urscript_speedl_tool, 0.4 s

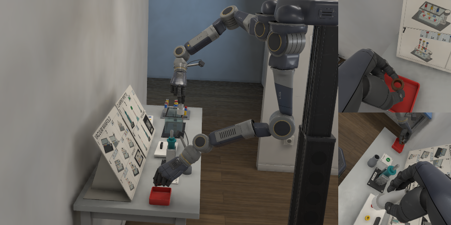R 78 555 2085, 0 100 0, -10 0 -100, 16, tips 15 29 124, 23 60 125, 6 60 125, -11 43 56, -22 42 51. L -8 767 1606, -29 88 37, 78 0 63, 11, tips 15 -29 124, 16 -64 125, 7 -45 63, -10 -43 56, -22 -41 51. Base. Camera 831, 1 28 96, 100 -3 0

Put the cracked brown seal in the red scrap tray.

speedl(in_tool([0.000, 0.000, 0.000, 0.00, 0.00, 0.00]), a=5) # right
rq_move(252) # right
set_thumb([0.000, 0.000, 0.000]) # right
set_index([0.000, 0.000, 0.000]) # right
set_middle([0.000, 0.000, 0.000]) # right
set_ring([0.000, 0.000, 0.000]) # right
set_little([0.000, 0.000, 0.000]) # right
speedl(in_tool([-0.013, -0.004, 0.016, 0.03, 0.00, -0.06]), a=5) # left
rq_move(255) # left
set_thumb([0.000, 0.000, 0.000]) # left
set_index([0.000, 0.000, 0.000]) # left
set_middle([0.000, 0.000, 0.000]) # left
set_ring([0.000, 0.000, 0.000]) # left
set_little([0.000, 0.000, 0.000]) # left
set_base([0.000, 0.000, 0.000])
